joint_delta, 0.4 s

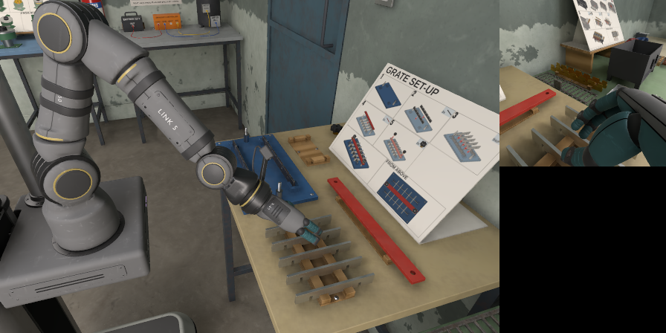R joints -22 13 -50 130 -7 -12 73, 492 -197 956, 63 17 -76, 29 -96 2, 21, tips 12 22 105, 20 56 105, 5 55 105. Torso joints 525. Base. Camera 260 -592 1408, 23 79 -57, 96 -28 -1

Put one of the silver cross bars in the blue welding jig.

R530693447439466396792501t500500500m500500500 B500500500
